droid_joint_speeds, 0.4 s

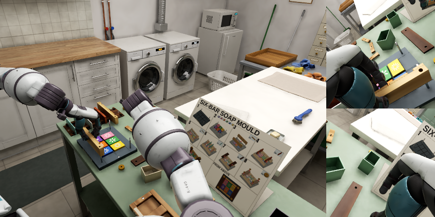R joints 142 58 -88 120 68 -89 75, 725 -239 134, 0 0 -100, 97 -26 0, 26, tips 21 26 153, 22 90 155, 8 54 93. L joints 141 45 -86 136 71 -84 77, 586 34 111, 0 0 -100, -96 26 0, 14, tips 21 -39 153, 33 -74 154, 9 -74 155. Torso joints 256. Base. Camera 116 -647 728, 72 46 -52, 56 -83 4

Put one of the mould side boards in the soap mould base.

[0.00, 0.00, 0.00, 0.00, 0.00, 0.00, 0.00, 0.78, 0.000, 0.000, 0.000, 0.000, 0.000, 0.000, 0.000, 0.000, 0.000, -0.01, 0.01, 0.00, -0.02, 0.00, 0.01, -0.03, 1.00, 0.000, 0.000, 0.000, 0.000, 0.000, 0.000, 0.000, 0.000, 0.000, 0.000, 0.000, 0.000, 0.000]
